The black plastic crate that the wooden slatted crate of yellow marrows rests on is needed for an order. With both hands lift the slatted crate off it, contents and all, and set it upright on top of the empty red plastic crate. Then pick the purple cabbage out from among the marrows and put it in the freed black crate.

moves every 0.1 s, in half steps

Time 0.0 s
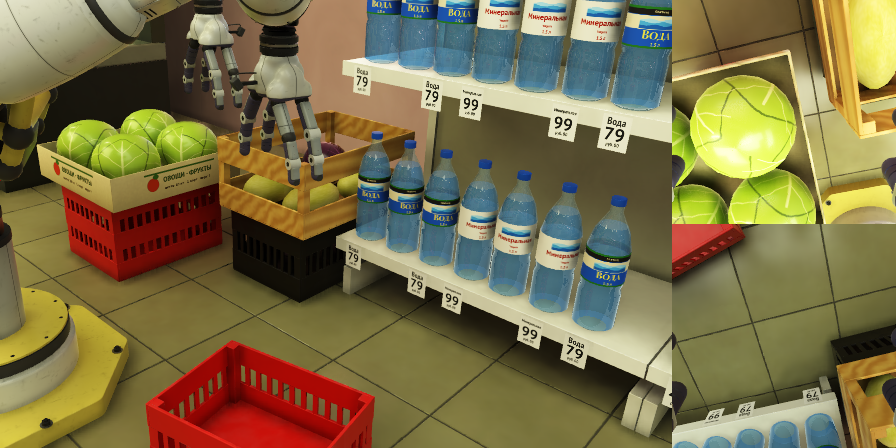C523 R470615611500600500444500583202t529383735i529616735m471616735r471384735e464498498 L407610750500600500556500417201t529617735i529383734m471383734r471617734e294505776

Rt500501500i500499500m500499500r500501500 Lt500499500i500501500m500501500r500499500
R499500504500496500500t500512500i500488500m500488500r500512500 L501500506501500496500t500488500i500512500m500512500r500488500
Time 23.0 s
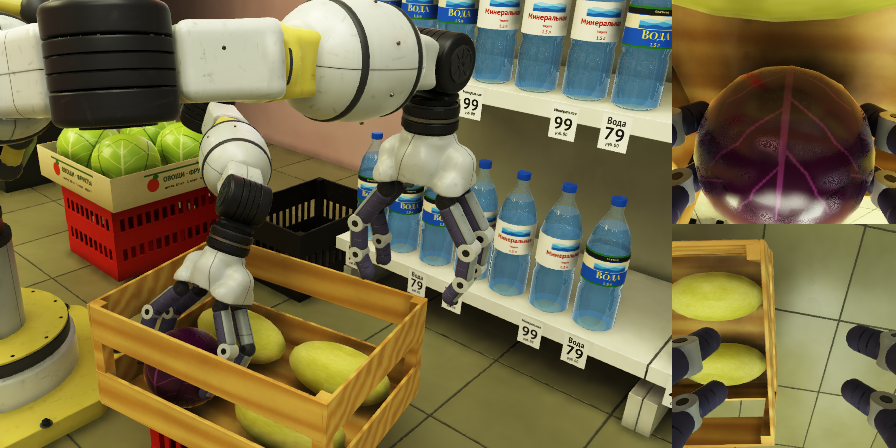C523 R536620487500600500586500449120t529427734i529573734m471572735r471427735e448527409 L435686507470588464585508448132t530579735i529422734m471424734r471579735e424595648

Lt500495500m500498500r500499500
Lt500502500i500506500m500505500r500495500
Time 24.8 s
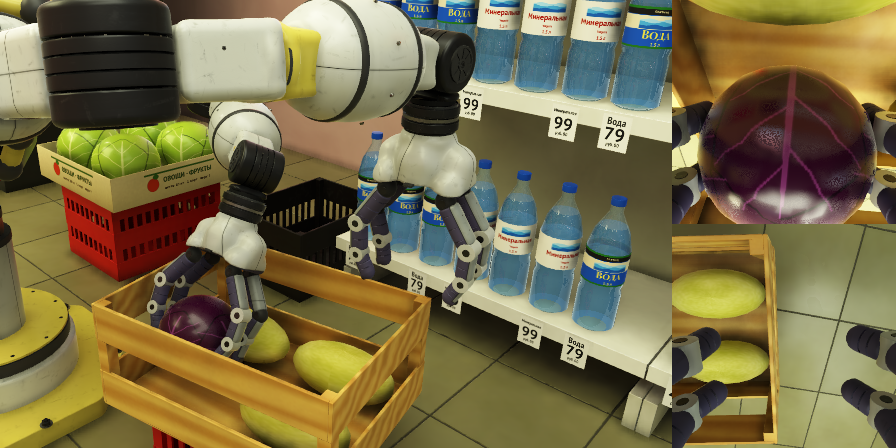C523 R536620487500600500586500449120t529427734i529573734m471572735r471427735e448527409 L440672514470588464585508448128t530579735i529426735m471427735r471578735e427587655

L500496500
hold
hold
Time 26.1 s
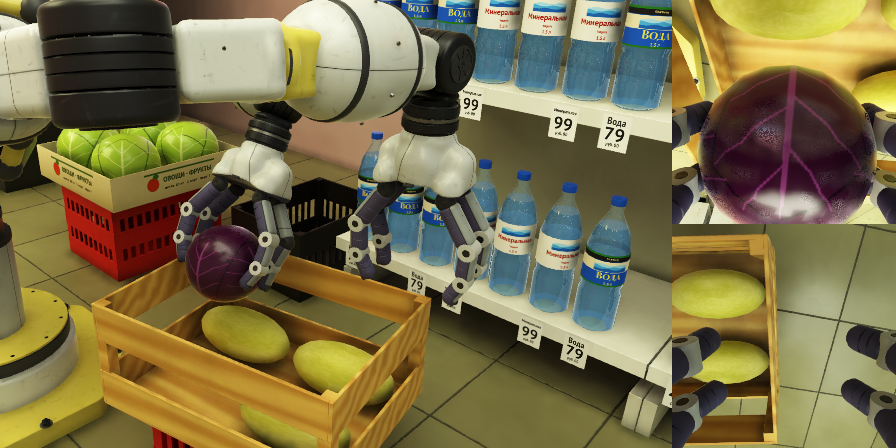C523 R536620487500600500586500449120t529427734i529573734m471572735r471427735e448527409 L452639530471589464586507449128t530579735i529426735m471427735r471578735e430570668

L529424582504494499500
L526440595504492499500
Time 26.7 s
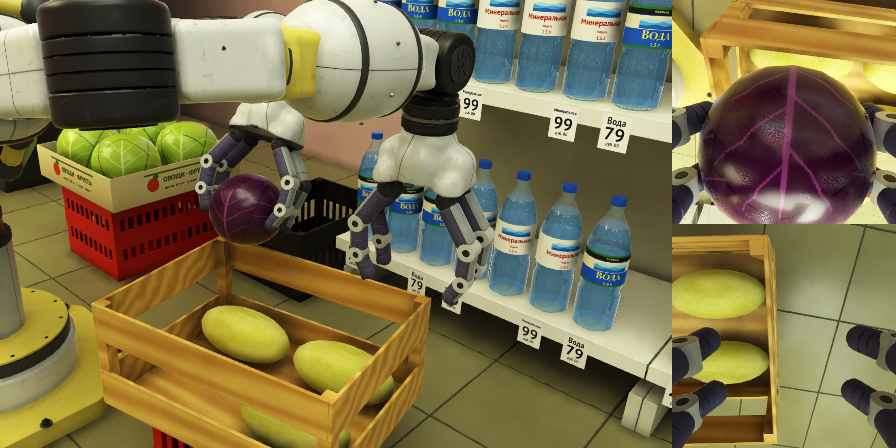C523 R536620487500600500586500449120t529427734i529573734m471572735r471427735e448527409 L458625560477591464591506458128t530579735i529426735m471427735r471578735e426561695

L506498618508488500500
L507500613508488500500
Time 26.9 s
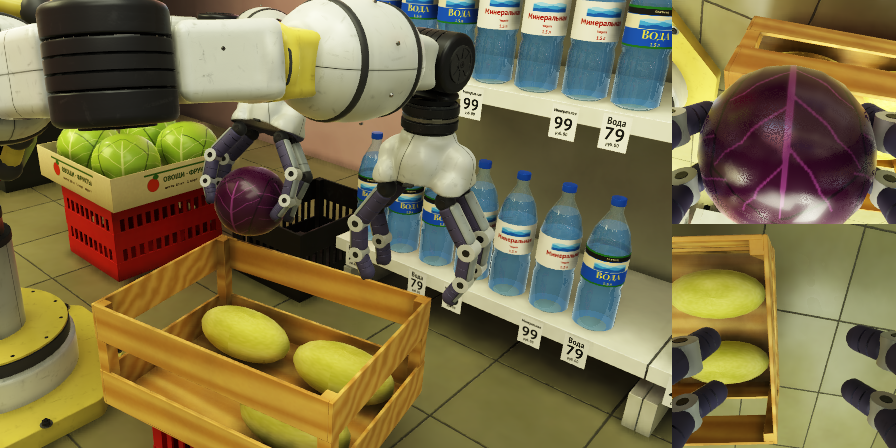C523 R536620487500600500586500449120t529427734i529573734m471572735r471427735e448527409 L459626572480591465593506463127t530579735i529426735m471427735r471578735e422560706

L508504615508490500500
L506506618508488500500
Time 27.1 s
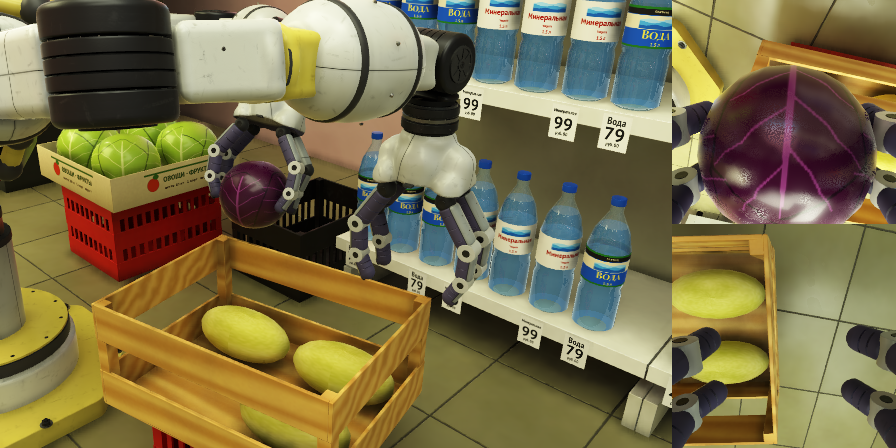C523 R536620487500600500586500449120t529427734i529573734m471572735r471427735e448527409 L460627584482592466594506467127t530579735i529426735m471427735r471578735e418560715

L507510613506488501500
L507510611506488501500e455492574
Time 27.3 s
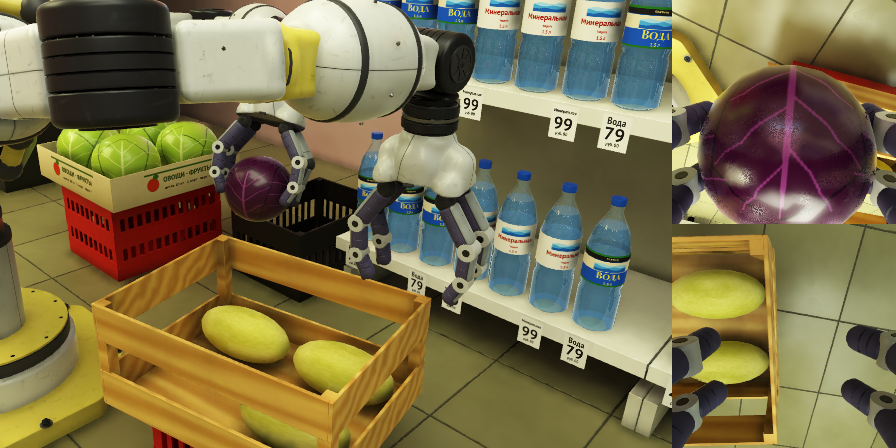C523 R536620487500600500586500449120t529427734i529573734m471572735r471427735e448527409 L460628596484593467596506472127t530579735i529426735m471427735r471578735e413560724

L509512613508490500500e454492570
L508512615508488500500e452492568
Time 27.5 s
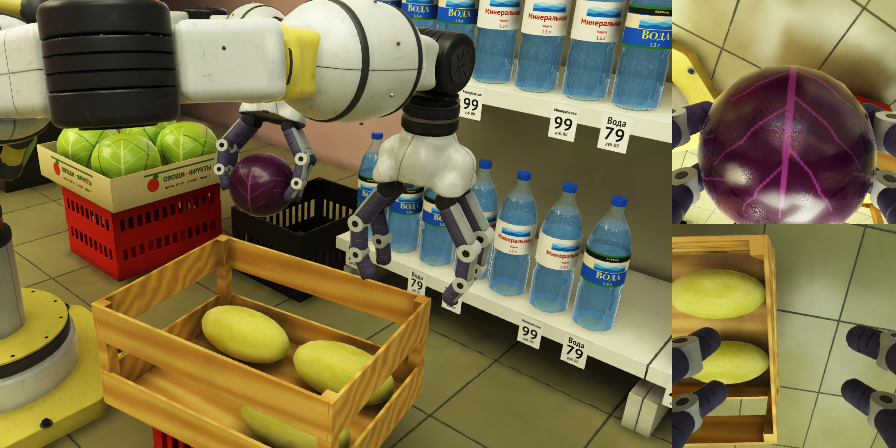C523 R536620487500600500586500449120t529427734i529573734m471572735r471427735e448527409 L461630607486594468597506476127t530579735i529426735m471427735r471578735e407560732

L507514613508488500500e451494565
L507514613508488500500e452494560
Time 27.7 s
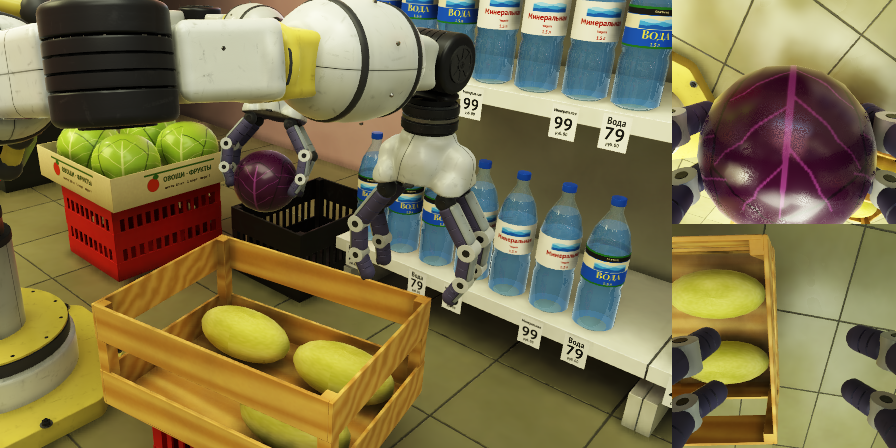C523 R536620487500600500586500449120t529427734i529573734m471572735r471427735e448527409 L461632619488594469598507481127t530579735i529426735m471427735r471578735e402560740

L509510611508488500500e451494556
L509512611508488500500e449494555
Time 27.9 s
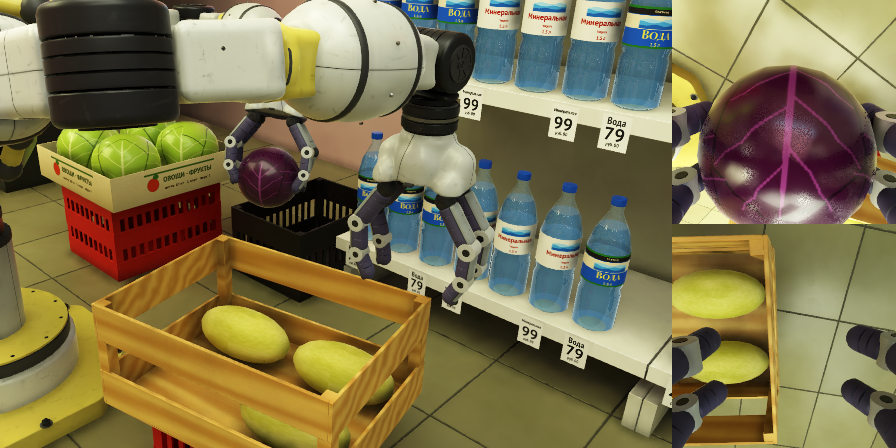C523 R536620487500600500586500449120t529427734i529573734m471572735r471427735e448527409 L462633628489595470599506484127t530579735i529426735m471427735r471578735e396560746

L507514609506488501500e450494550
L507514613508488500500e451494546
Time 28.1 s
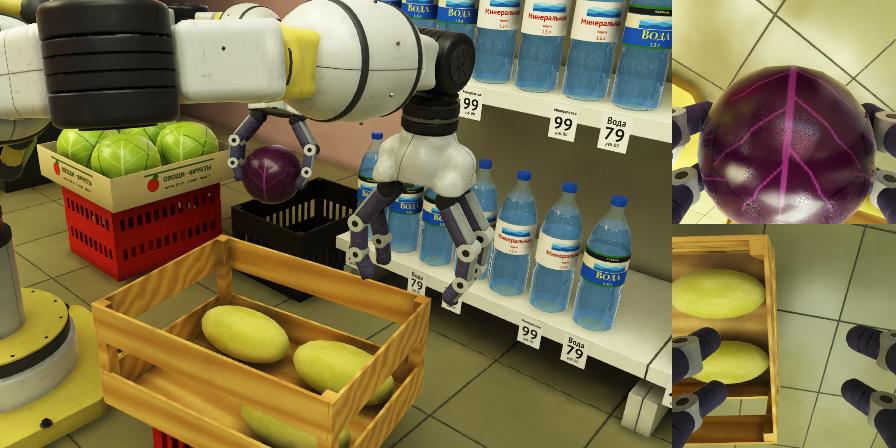C523 R536620487500600500586500449120t529427734i529573734m471572735r471427735e448527409 L463636642491595472599507490127t530579735i529426735m471427735r471578735e390560752

L510518615508488500500e452498542
L511518612508488500500e455498537
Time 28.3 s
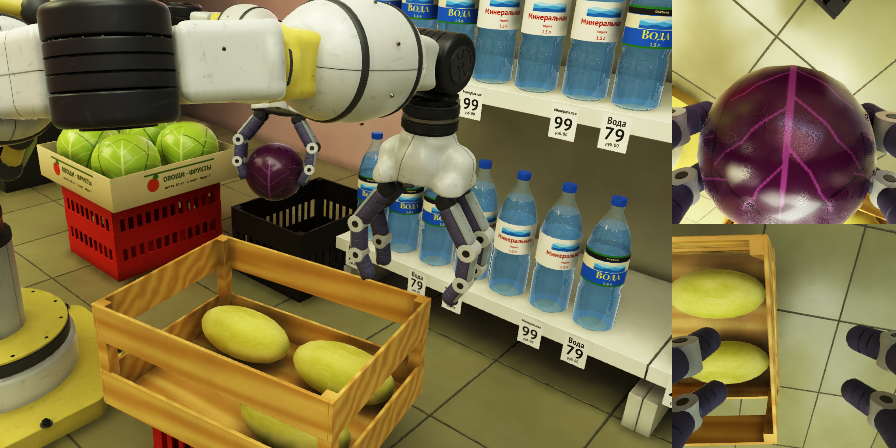C523 R536620487500600500586500449120t529427734i529573734m471572735r471427735e448527409 L464639654492596474600507494127t530579735i529426735m471427735r471578735e385560757

L514520608508488500500e460498532
L517522609509488502500e462498529
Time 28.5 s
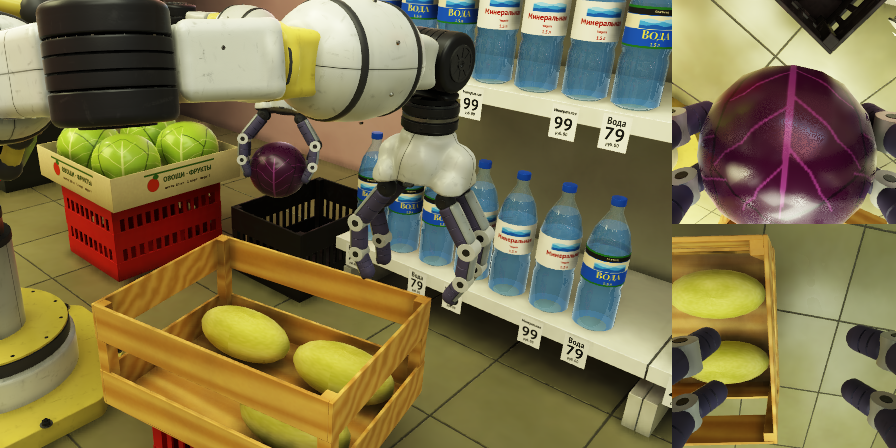C523 R536620487500600500586500449120t529427734i529573734m471572735r471427735e448527409 L465641666492597475600508499127t530579735i529426735m471427735r471578735e380560761

L520520606509490502500e472498521
L525516609509490502500e473498518
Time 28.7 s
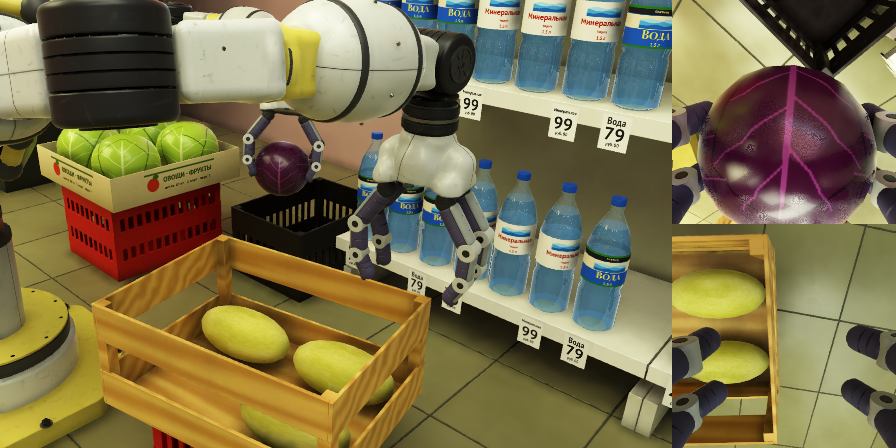C523 R536620487500600500586500449120t529427734i529573734m471572735r471427735e448527409 L466643674492597476600509502127t530579735i529426735m471427735r471578735e376561763

L528516606509490502500e482498512
L533512607508488500500e488496509
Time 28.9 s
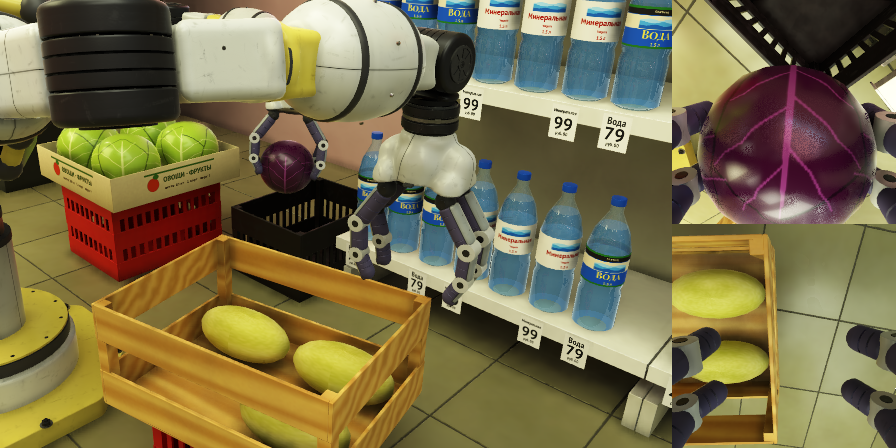C523 R536620487500600500586500449120t529427734i529573734m471572735r471427735e448527409 L470646688492597478599510507127t530579735i529426735m471427735r471578735e374561765

L537508607508490500500e493494506
L541504606509490502500e502492500
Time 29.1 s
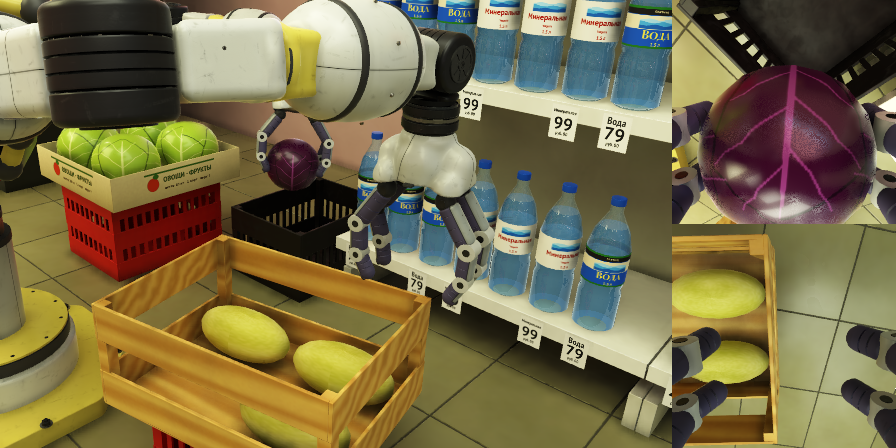C523 R536620487500600500586500449120t529427734i529573734m471572735r471427735e448527409 L472648696492597479599510510127t530579735i529426735m471427735r471578735e373561765

L543506605511490502500e511494493
L546510600511490502500e514496491
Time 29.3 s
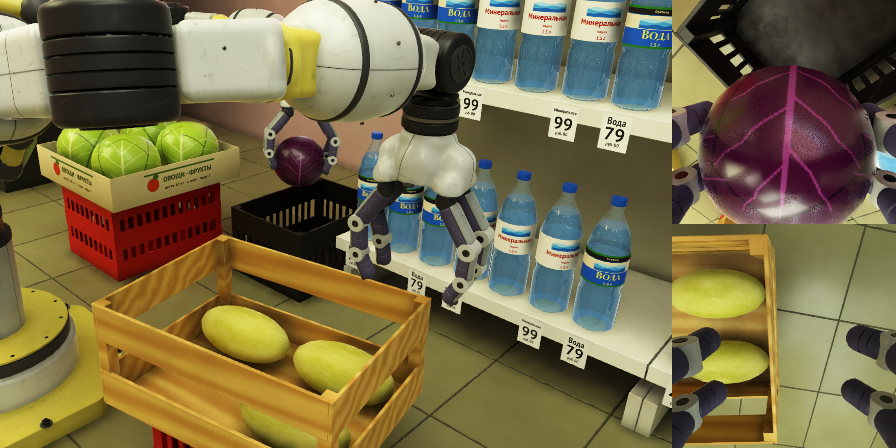C523 R536620487500600500586500449120t529427734i529573734m471572735r471427735e448527409 L477650710490598481598512514127t530579735i529426735m471427735r471578735e374561765

L545522598511490502500e521500485
L546538592509490502500e525508482
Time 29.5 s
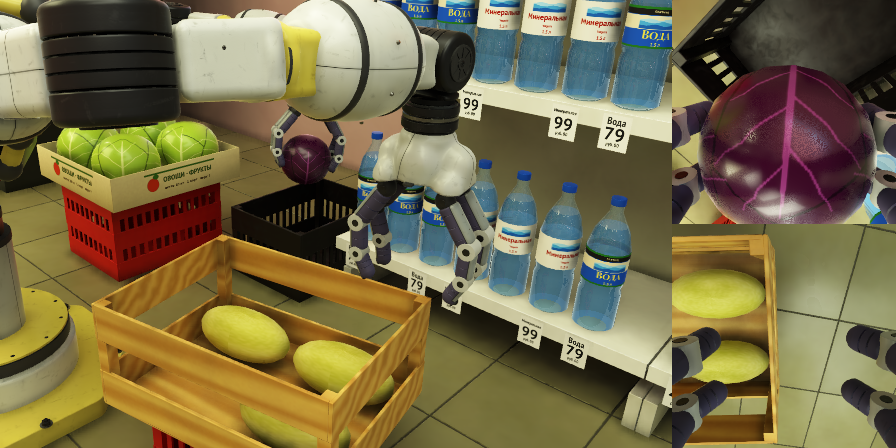C523 R536620487500600500586500449120t529427734i529573734m471572735r471427735e448527409 L482652721489598483597514518127t530579735i529426735m471427735r471578735e376561763

L536560576508492500500e523520483
L528580559510492500500e520530481
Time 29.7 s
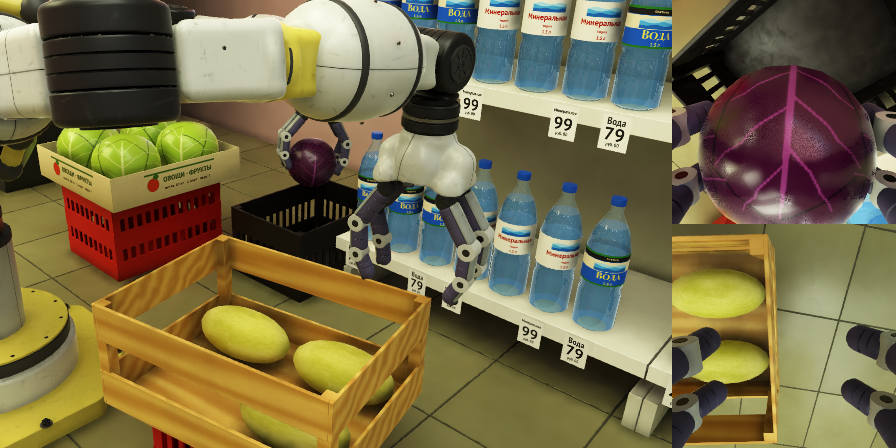C523 R536620487500600500586500449120t529427734i529573734m471572735r471427735e448527409 L485658730488598484597515521127t530579735i529426735m471427735r471578735e379564761

L519598537e516538482
L510604518e511542485
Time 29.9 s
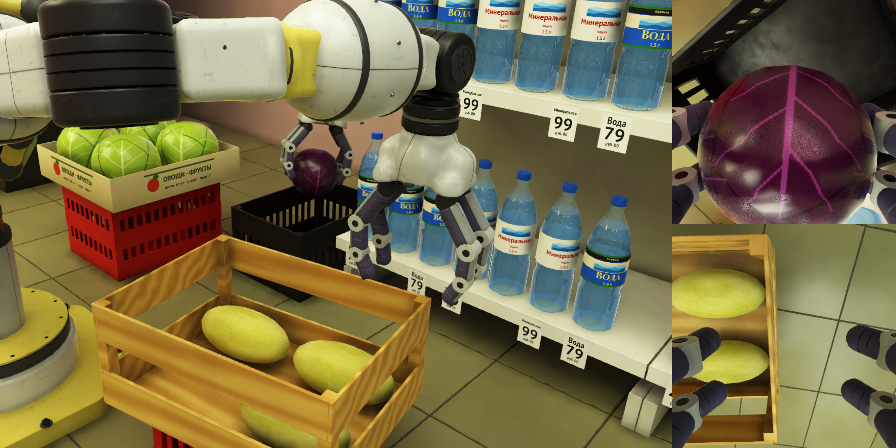C523 R536620487500600500586500449120t529427734i529573734m471572735r471427735e448527409 L487668734487598485596516523127t530579735i529426735m471427735r471578735e382568758

L503610505505498497500e506546488
L498608498e504546491
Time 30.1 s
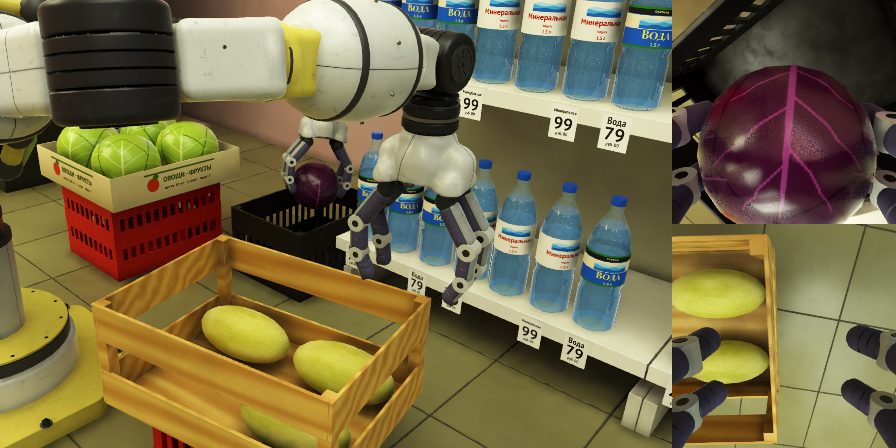C523 R536620487500600500586500449120t529427734i529573734m471572735r471427735e448527409 L487681735487598485596516523127t530579735i529426735m471427735r471578735e383573756

L496606493e503548487
L496608491e503548485
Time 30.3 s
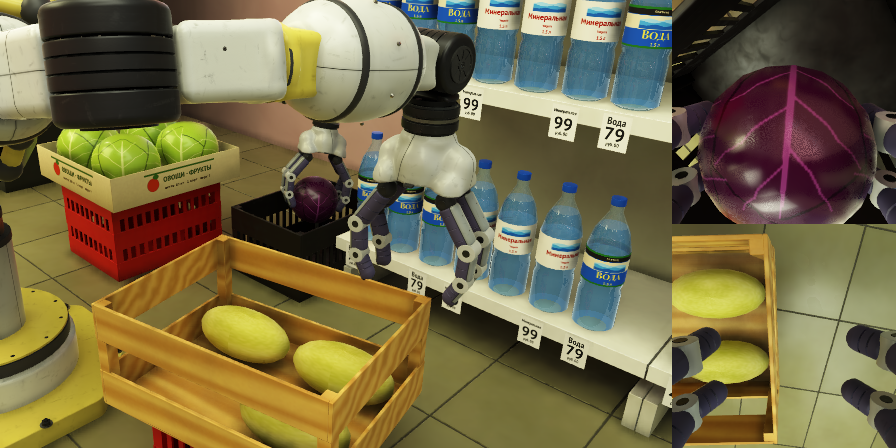C523 R536620487500600500586500449120t529427734i529573734m471572735r471427735e448527409 L487693735487598486596516524127t530579735i529426735m471427735r471578735e384579754

L495604489e504548483
L493604487e504548483
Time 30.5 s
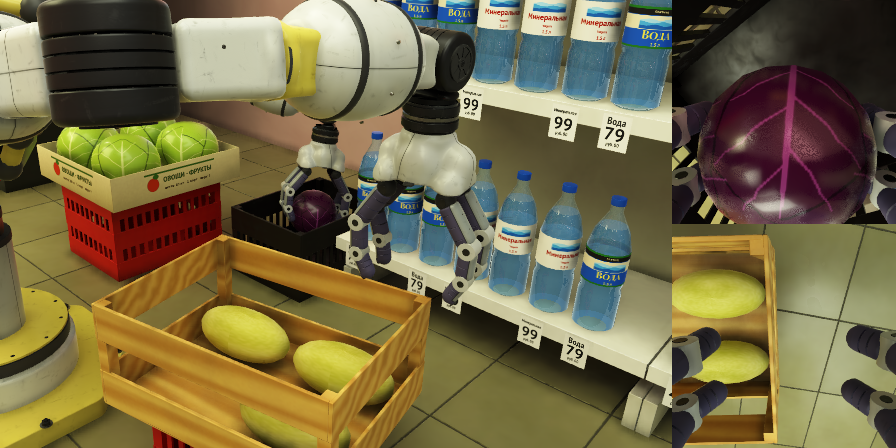C523 R536620487500600500586500449120t529427734i529573734m471572735r471427735e448527409 L486704734487598486596516524127t530579735i529426735m471427735r471578735e385584752

L493594489
R500498500 L495578489
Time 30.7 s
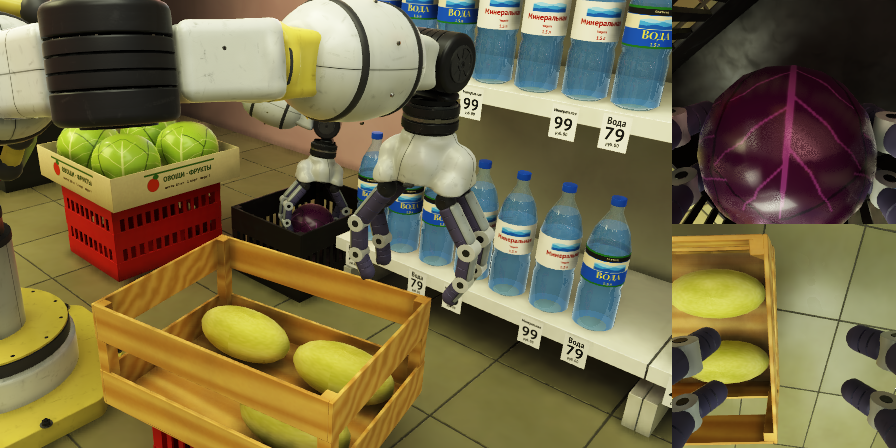C523 R536620487500600500586500449120t529427734i529573734m471572735r471427735e448527409 L485715733487598486596516524127t530579735i529426735m471427735r471578735e386590749

L498554492
L499536494
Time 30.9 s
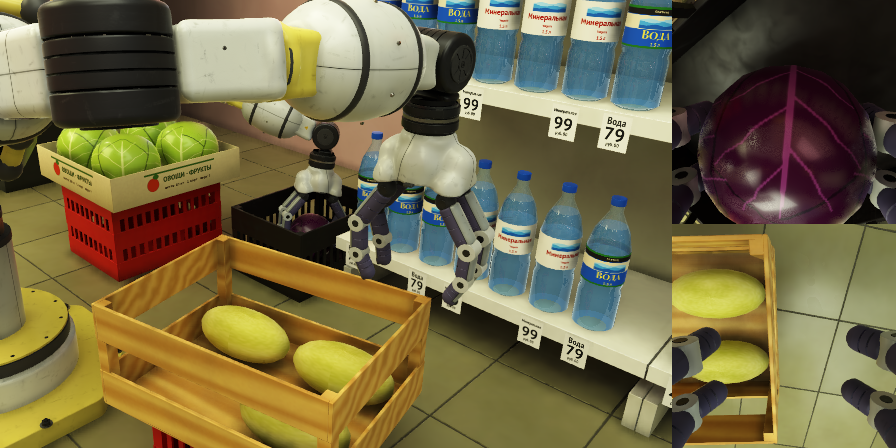C523 R536620487500600500586500449120t529427734i529573734m471572735r471427735e448527409 L485722733487598486596516524127t530579735i529426735m471427735r471578735e387593747

L501522494
L499514496
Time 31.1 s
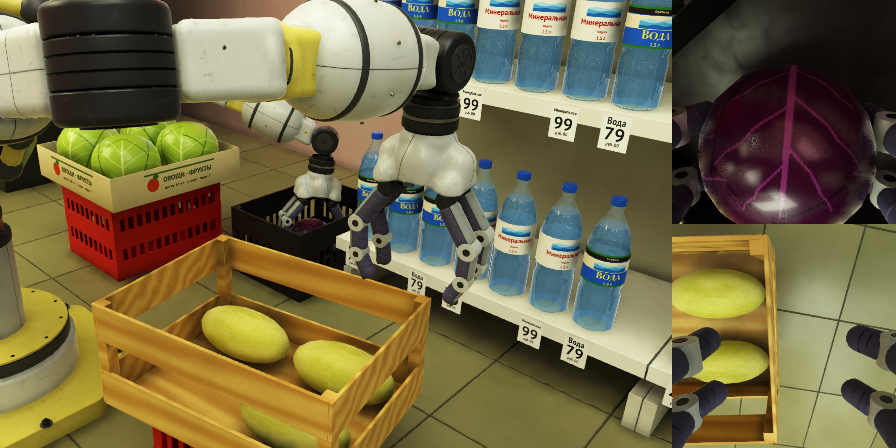C523 R536620487500600500586500449120t529427734i529573734m471572735r471427735e448527409 L485725732488598487596515524127t530579735i529426735m471427735r471577734e387595746

hold
hold
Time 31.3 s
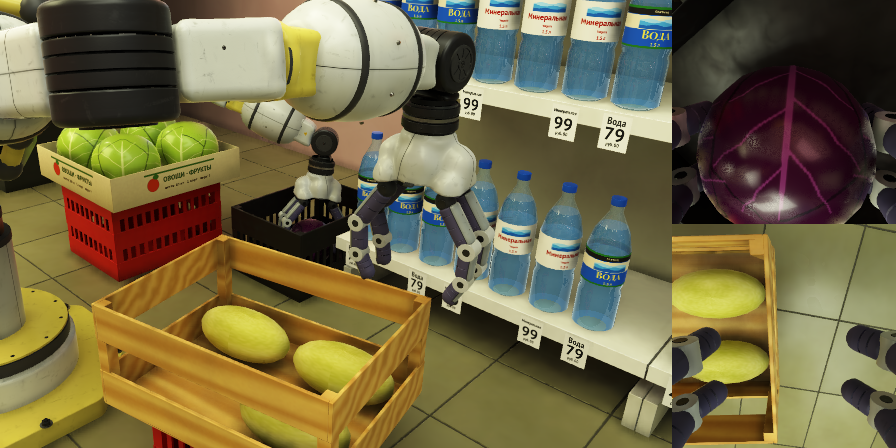C523 R536620487500600500586500449120t529427734i529573734m471572735r471427735e448527409 L485725732488598487596515524127t530578735i529425735m471427735r471577734e387595746

L498508500t499490500i500517499m500518499r500479500
L498506500t500497500i500506500m500506500r500493500
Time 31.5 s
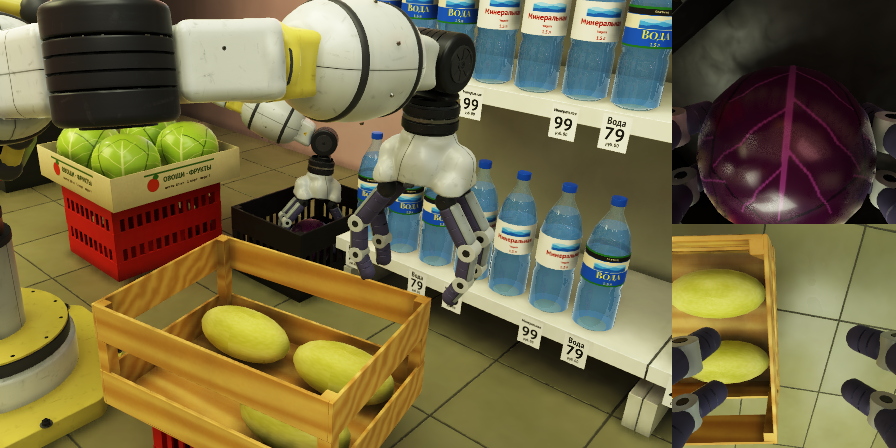C523 R536620487500600500586500449120t529427734i529573734m471572735r471427735e448527409 L485725732488598487596514524127t530578735i529425735m471427734r471577734e387595746

L498504500t500501500i500499500m500499500r500501500
Lt500504500i500497500m500497500r500503500
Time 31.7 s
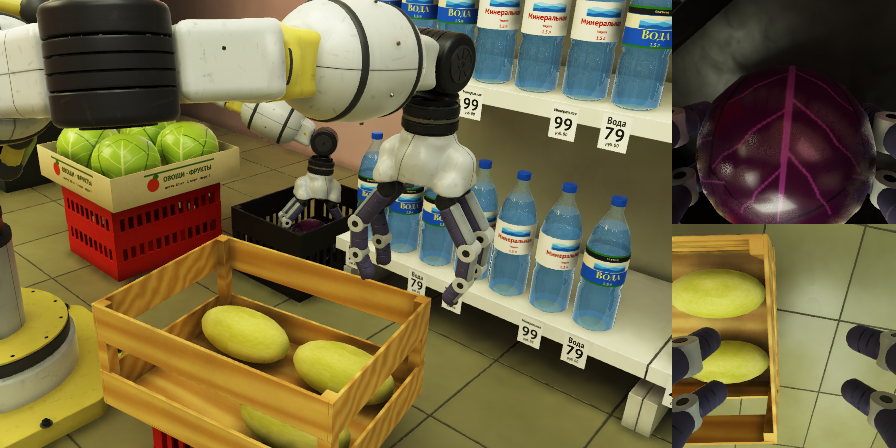C523 R536620487500600500586500449120t529427734i529573734m471572735r471427735e448527409 L485726732489599487596514524128t530579735i529424735m471426734r471578734e387595746

L498502500t500505500i500496500m500496500r500505500
L500500500t500515500i500483500m500481500r500517500
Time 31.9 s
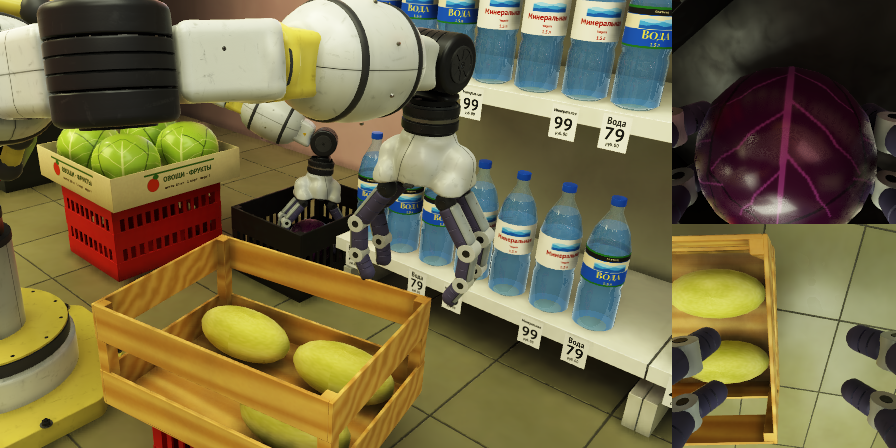C523 R536620487500600500586500449120t529427734i529573734m471572735r471427735e448527409 L485726732489599487596514524134t530582735i529422735m471423734r471580734e387595746

L500496500i500483500m500477500r500517500
L500492500t500509500i500488500m500485500r500510500
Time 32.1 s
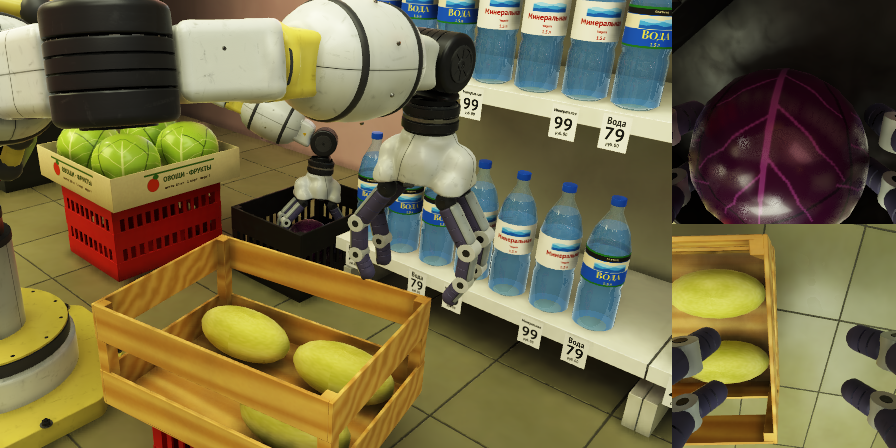C523 R536620487500600500586500449120t529427734i529573734m471572735r471427735e448527409 L485726732489599487596514524157t530592735i529410735m471409735r471592735e387595746

L500484502m500497500
L502472502t500499500m500503500
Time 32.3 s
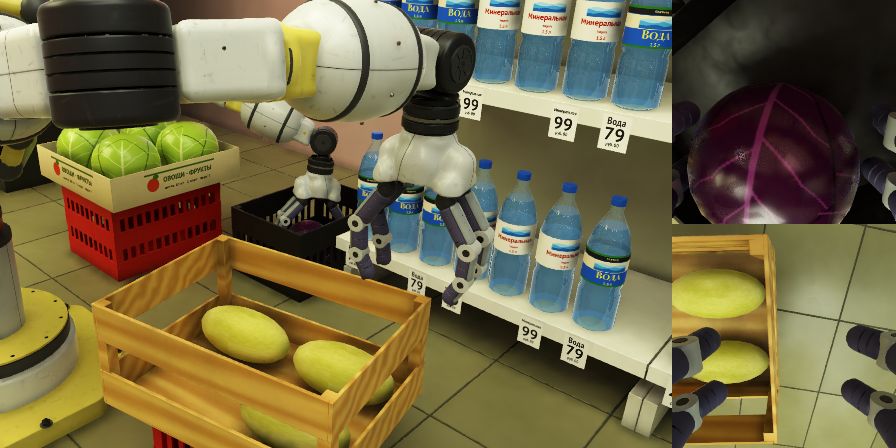C523 R536620487500600500586500449120t529427734i529573734m471572735r471427735e448527409 L485724732489599487596514524162t530594735i529407735m471404735r471595735e386594747

L505452503r500499500
L506434507
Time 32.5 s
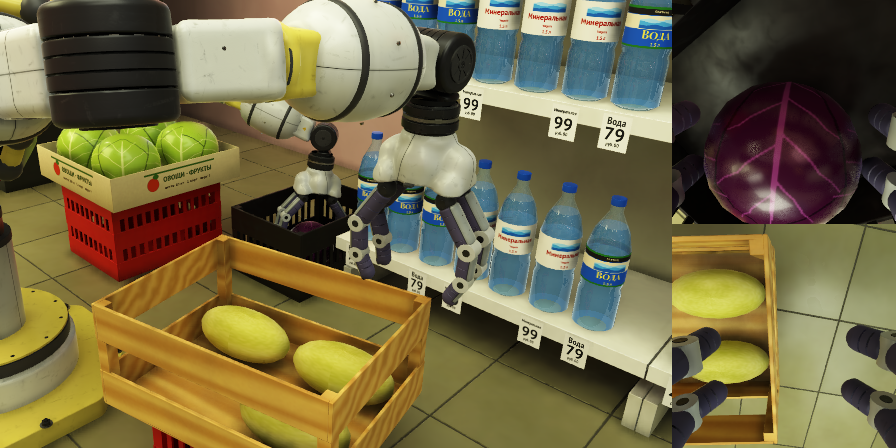C523 R536620487500600500586500449120t529427734i529573734m471572735r471427735e448527409 L485720732489599487596514524161t530593735i529407735m471406735r471594735e386592749

L507414511
L509400512
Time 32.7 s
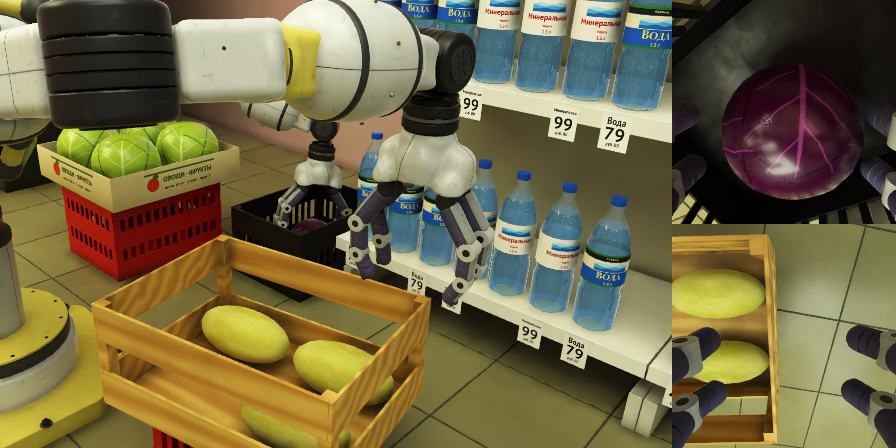C523 R536620487500600500586500449120t529427734i529573734m471572735r471427735e448527409 L486712733489599488596513524161t530593735i529407735m471406735r471594735e384588751

L509392510
L509388510
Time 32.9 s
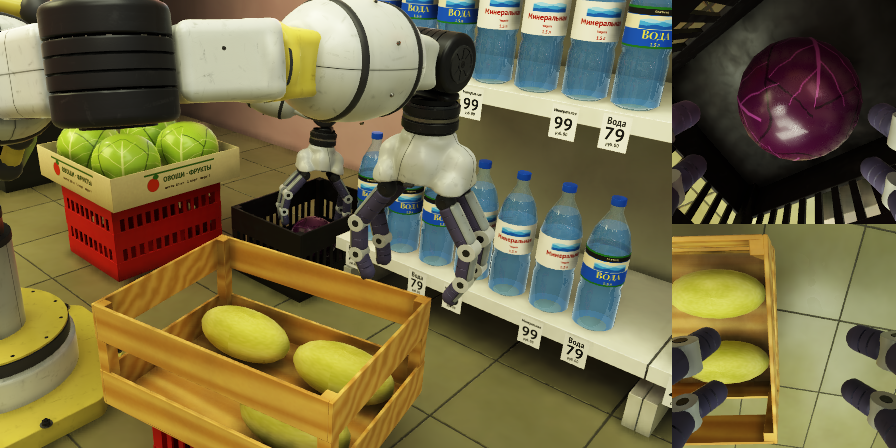C523 R536620487500600500586500449120t529427734i529573734m471572735r471427735e448527409 L487701734490599488596513524161t530593735i529407735m471406735r471594735e383583754

L509388510
L509388512e502444510
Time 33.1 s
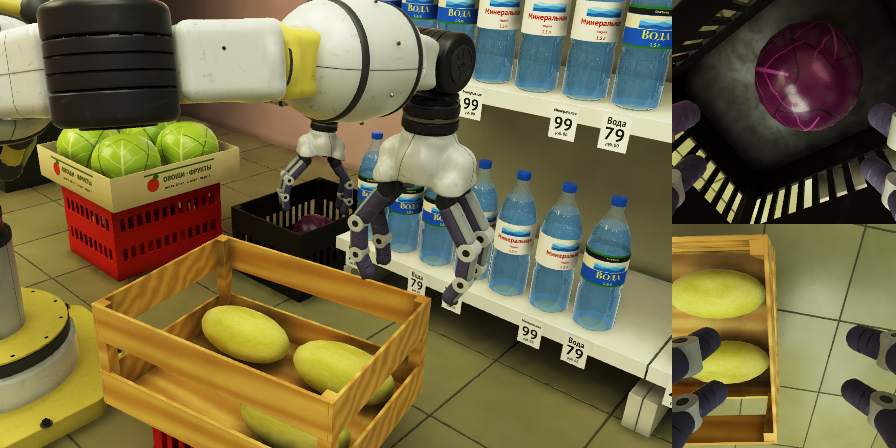C523 R536620487500600500586500449120t529427734i529573734m471572735r471427735e448527409 L488689735490599488596513524161t530593735i529407735m471406735r471594735e382577756

L507388513e504444509
L509388512e505446505
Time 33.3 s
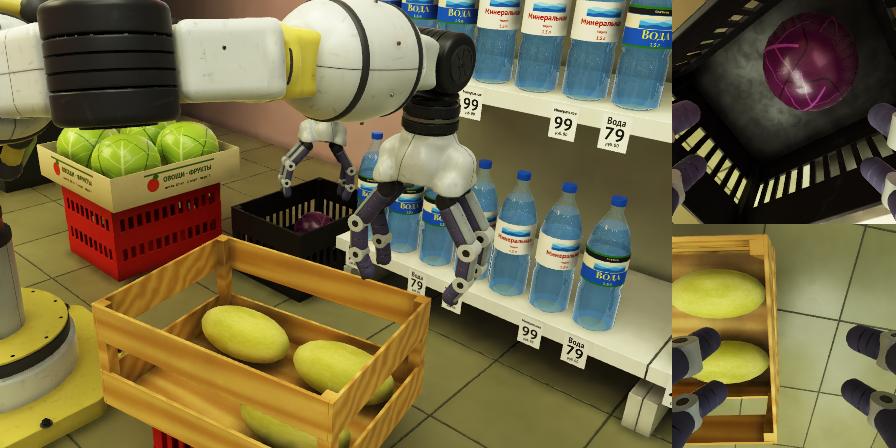C523 R536620487500600500586500449120t529427734i529573734m471572735r471427735e448527409 L488681736490599488596513524161t530593735i529407735m471406735r471594735e382571758

L509396510
L508406508
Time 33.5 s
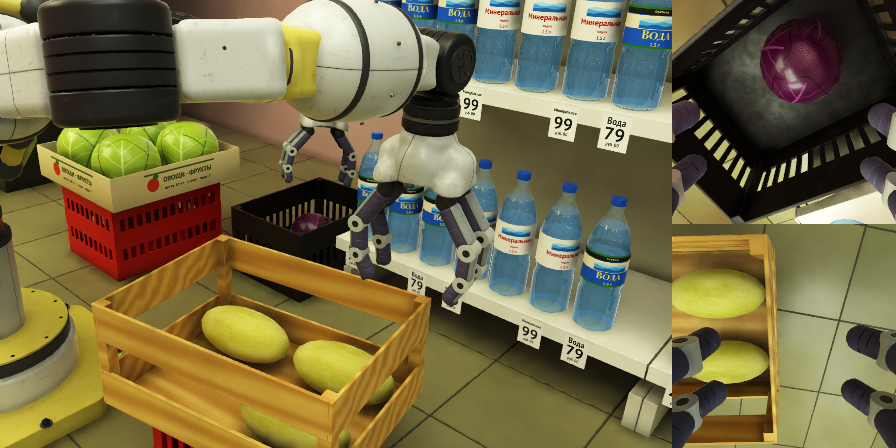C523 R536620487500600500586500449120t529427734i529573734m471572735r471427735e448527409 L489669738490599488596513524161t530593735i529407735m471406735r471594735e382567758

L506424507
L503446505
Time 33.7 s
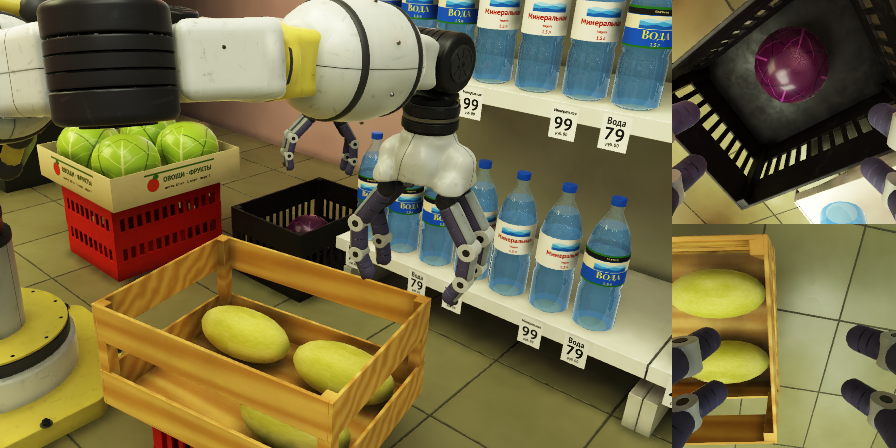C523 R536620487500600500586500449120t529427734i529573734m471572735r471427735e448527409 L490658739489599487596513524161t530593735i529407735m471406735r471594735e382563759

L503474503
L500490502500500502500
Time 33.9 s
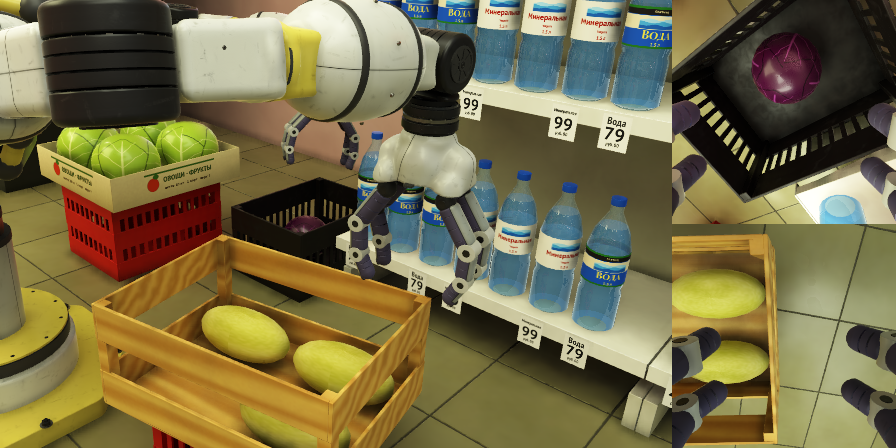C523 R536620487500600500586500449120t529427734i529573734m471572735r471427735e448527409 L490655739489599487596514524161t530593735i529407735m471406735r471594735e382561759

hold
hold
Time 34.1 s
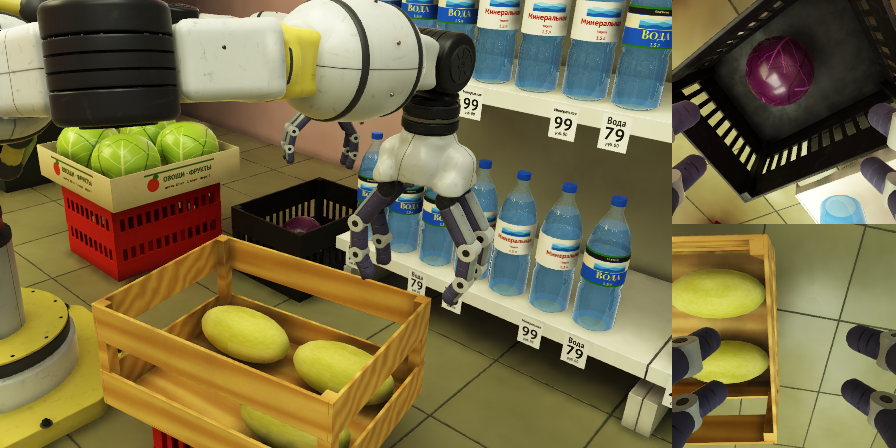C523 R536620487500600500586500449120t529427734i529573734m471572735r471427735e448527409 L490655739489599487596514524161t530593735i529407735m471406735r471594735e382562758

hold
hold
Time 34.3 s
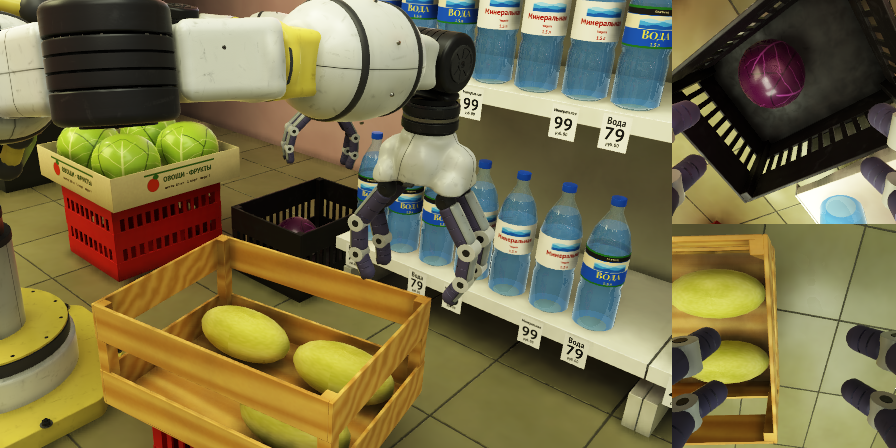C523 R536620487500600500586500449120t529427734i529573734m471572735r471427735e448527409 L490655739489599487596514524161t530593735i529407735m471406735r471594735e383561758

hold
hold
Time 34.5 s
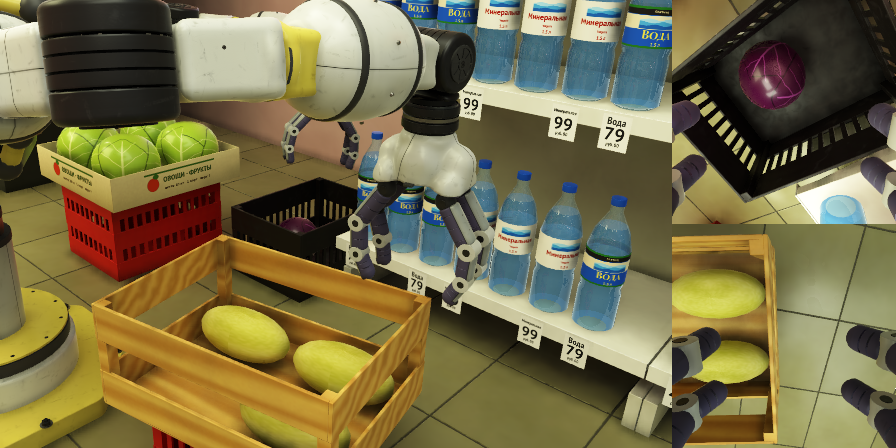C523 R536620487500600500586500449120t529427734i529573734m471572735r471427735e448527409 L490655739488599487596514524161t530593735i529407735m471406735r471594735e383561758

hold
hold
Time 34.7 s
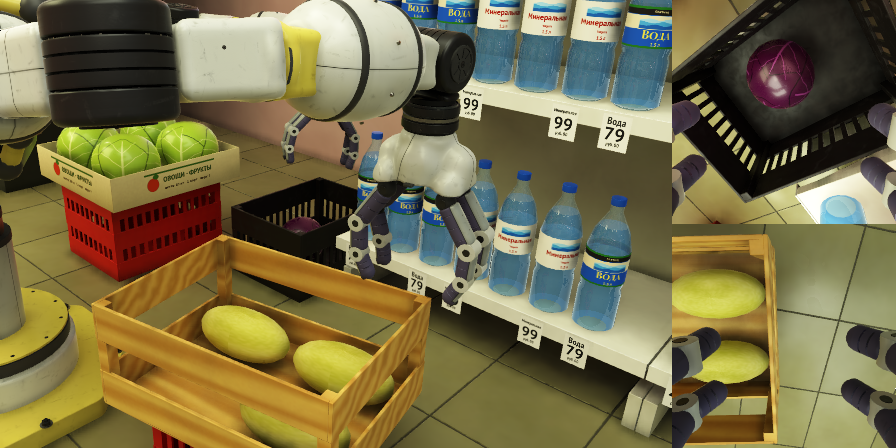C523 R536620487500600500586500449120t529427734i529573734m471572735r471427735e448527409 L490655739488599487596514524161t530593735i529407735m471406735r471594735e383561758

hold
hold
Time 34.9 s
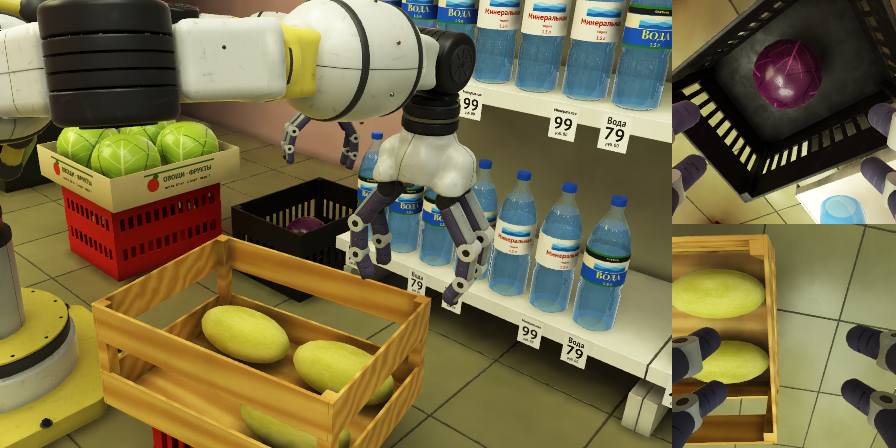C523 R536620487500600500586500449120t529427734i529573734m471572735r471427735e448527409 L490655739488599487596514524161t530593735i529407735m471406735r471594735e383561758

hold
hold
